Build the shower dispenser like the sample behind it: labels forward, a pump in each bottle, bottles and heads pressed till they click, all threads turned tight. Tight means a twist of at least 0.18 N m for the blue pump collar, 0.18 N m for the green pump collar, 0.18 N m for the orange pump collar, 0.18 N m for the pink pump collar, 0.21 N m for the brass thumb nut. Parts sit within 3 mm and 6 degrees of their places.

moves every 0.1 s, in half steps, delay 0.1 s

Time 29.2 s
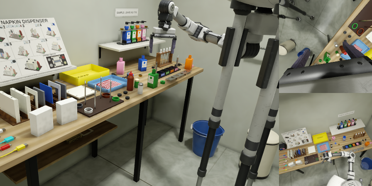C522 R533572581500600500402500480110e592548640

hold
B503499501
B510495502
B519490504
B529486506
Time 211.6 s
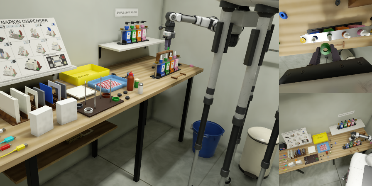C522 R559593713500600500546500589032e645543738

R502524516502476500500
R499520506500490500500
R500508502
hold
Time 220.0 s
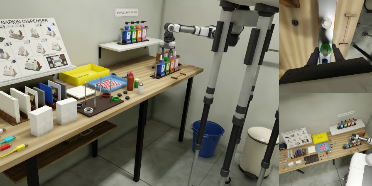C522 R559613718500600500598500480043e647560738

R500500500500470500500
hold
hold
R500500500
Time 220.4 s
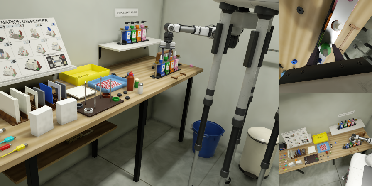C522 R559613718500600500600500501043e647559738

R500500500500500500460
R500500500500500500460
R500500500500500500460
hold
R500500500500500500464
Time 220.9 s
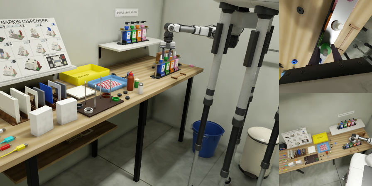C522 R559613718501600500600499501033e647559738

hold
R498500500500516500500
R498500500500544500500
R500500500500574500500
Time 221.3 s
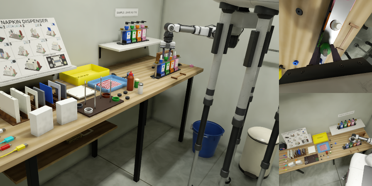C522 R559613718501600500599499487033e647559738

R500500500500600500500e504498501
R500500500500614500500
R498500500500618500500
R498500500500618500500e498504500
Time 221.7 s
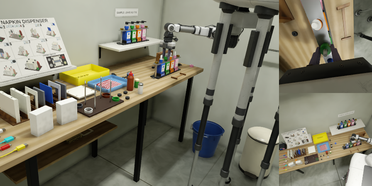C522 R559613718500600500569500428033e647559738

R498500500500620500500
R500500500500620500500e502498500
R500500500500620500500
R500500500500618500500
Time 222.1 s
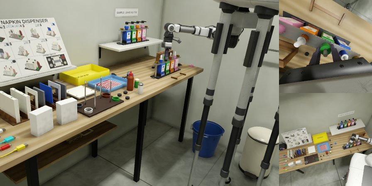C522 R559613718500600500490500400033e647560738

R498500500500618500500e498504500
R498500500500620500500
R498500500500620500500
R500500500500618500500e500500500
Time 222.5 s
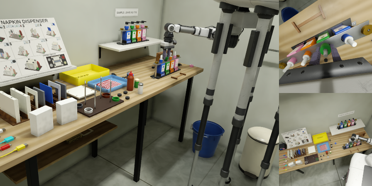C522 R559613718500600500418500443033e647561738

R500500500500618500500
R500500500500620500500
R500500500500620500500e500504500
R498500500500608500500
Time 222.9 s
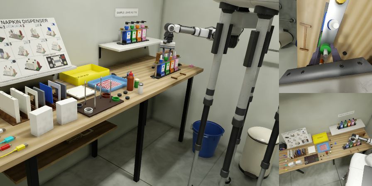C522 R559613718500600500403500525033e647562738

R498498500500590500500
R500498500500562500500
R500498500500530500500
hold
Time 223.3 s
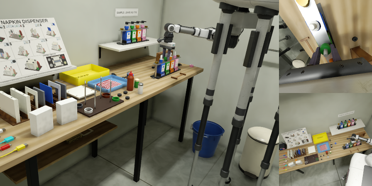C522 R559613718500600500432500573033e647563738

hold
R500498500500500500510
hold
hold
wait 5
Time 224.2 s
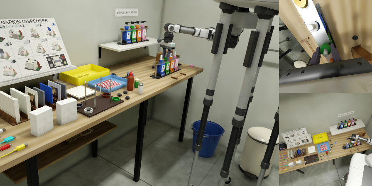C522 R559613718500600501433500574037e647563738

R500500500500494500500
R500502500500470500500
R500502500500442500500e498494500
R500500500500412500500
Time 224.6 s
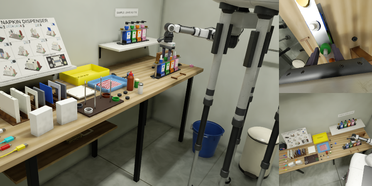C522 R559613718500600501427500568043e647563738

R500500500500392500500e498492500
R500500500500382500500
R500500500500382500500e498492500
R500500500500382500500
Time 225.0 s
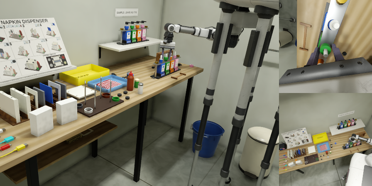C522 R559613718500600500400500502043e647562738

R500500500500380500500e500492500
R500500500500380500500
R500500500500380500500
R500500500500380500500e498494502
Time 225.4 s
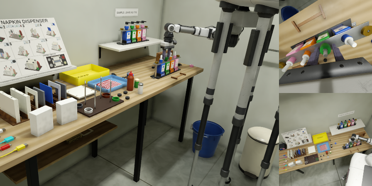C522 R559613718500600500434500425043e647561738

R500500500500380500500
R500498500500382500500e496494499
R500498500500382500500
R500502500502380500500e498494500
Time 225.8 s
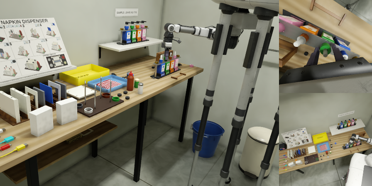C522 R559613718500600500514500401043e647560738

R500504500500380500500
R500498500500380500500e500494500
R500498500500384500500
R500500500500400500500e498494500
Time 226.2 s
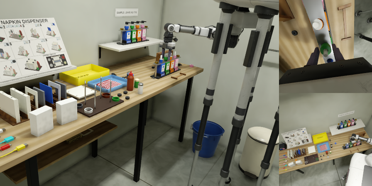C522 R559613718500600500585500447043e647560738

R500502500500422500500
R500500500500456500500
R500500500500484500500
hold
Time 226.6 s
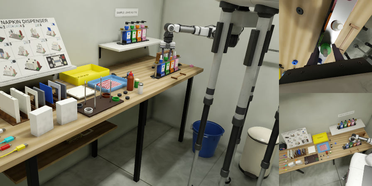C522 R559613718501600500600499501043e647559738

hold
R500500500500500500460
R500500500500500500460
R500500500500500500460
R500500500500502500461
